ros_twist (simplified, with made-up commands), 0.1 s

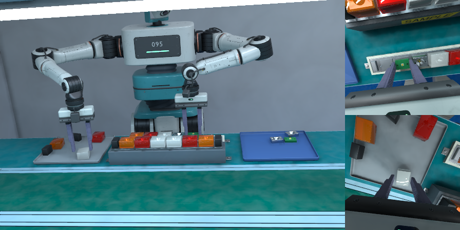R 467 -300 46, 0 0 -100, -12 99 0, 56. L 356 141 43, 0 0 -100, -5 -100 0, 45. Base. Camera 1877 176 659, -94 -7 -33, -5 100 -7

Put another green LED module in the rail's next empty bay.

right_twist: {linear: {x: -0.001, y: -0.002, z: -0.018}, angular: {x: 0.00, y: 0.00, z: 0.00}}
right_gripper: {position: 0.056}
left_twist: {linear: {x: 0.000, y: 0.000, z: -0.022}, angular: {x: 0.00, y: 0.00, z: 0.00}}
left_gripper: {position: 0.035}
cmd_vel: {linear: {x: 0.000, y: 0.000}, angular: {z: 0.00}}
